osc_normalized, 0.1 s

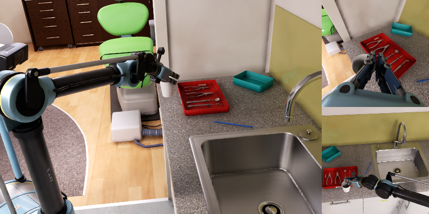R 154 714 152, -9 81 -58, 99 1 -13, 9. Camera 1026 -324 752, -59 65 -48, 76 65 -6

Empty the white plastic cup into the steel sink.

[0.039, -0.022, 0.000, -0.013, -0.001, -0.028, 0.90]
